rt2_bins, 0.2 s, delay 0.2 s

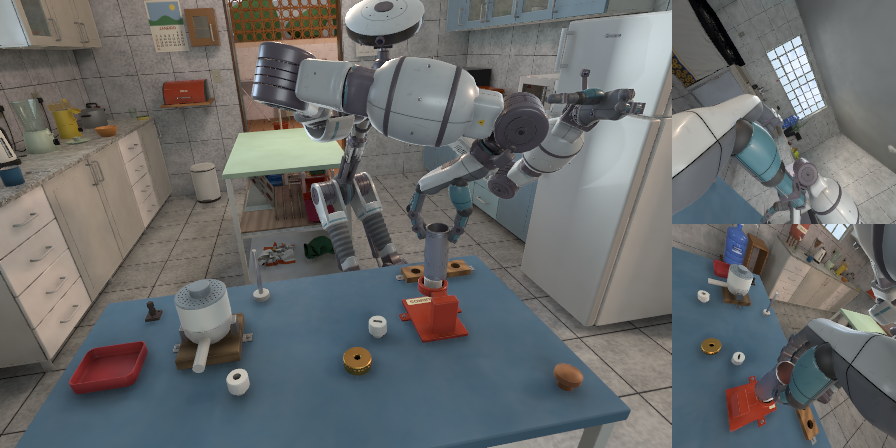R 704 -264 1038, 0 0 -100, -87 -49 0, 40, tips 21 28 153, 34 88 155, 8 89 154. L 738 104 1262, 1 -99 17, -100 -2 -8, 119, tips 21 14 152, 30 -130 154, 6 -130 154. Camera 1193 -757 1388, -80 42 -44, 49 87 -5

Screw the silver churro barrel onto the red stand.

0 125 130 125 129 128 135 201 128 128 128 128 128 128 128 128 128 128 128 128 128 128 128 0 128 128 128 128 128 128 128 128 128
